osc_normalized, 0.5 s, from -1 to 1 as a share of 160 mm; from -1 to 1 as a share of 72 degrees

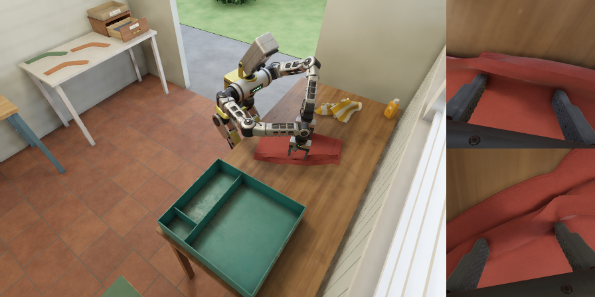R 561 -105 23, 0 0 -100, -88 -48 0, 80. L 476 50 23, 0 0 -100, 88 48 0, 81. Base. Camera 1065 -1017 1180, -54 40 -74, 64 76 -5

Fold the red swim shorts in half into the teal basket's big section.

[-0.001, 0.002, -0.033, 0.000, 0.000, 0.000, -0.46, 0.000, 0.000, -0.054, 0.000, 0.000, 0.000, -0.47, 0.000, 0.000, 0.000]
